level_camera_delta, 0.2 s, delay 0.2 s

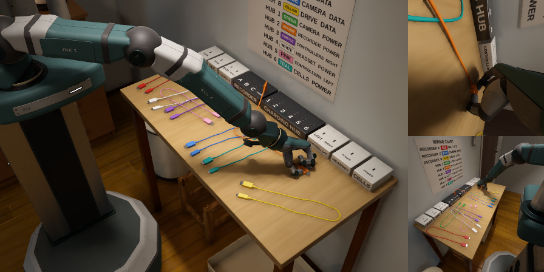R 255 896 784, 34 79 -51, 84 -1 54, 5, tips 18 33 105, 18 61 107, 6 44 64. Base. Camera 897, -3 68 73, 100 5 0

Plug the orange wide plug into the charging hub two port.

R498492499503503502495t501506497i502491496m500501499 B500500500
